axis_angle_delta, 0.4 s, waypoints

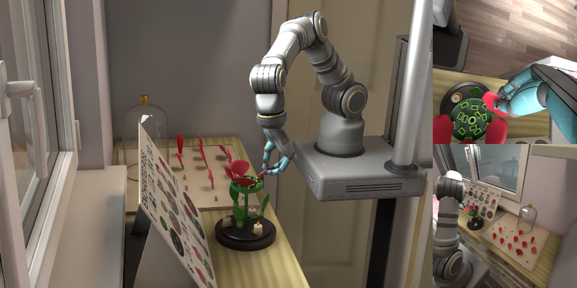R 352 324 194, 38 -32 -87, -73 48 -49, 0, tips 13 35 104, 18 44 105, 3 44 105. Base. Camera 626 1455 711, -13 -92 -37, -99 13 1

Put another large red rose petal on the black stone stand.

position: 0.1 -0.1 -0.5; rotation: 0.53 -0.67 -0.53 1.9; gripper: 0.0; thumb: 0.1 1.3 -0.5; index: -0.1 -0.8 -0.4; middle: 0.0 -0.5 -0.2
base: 0.0 0.0 0.0
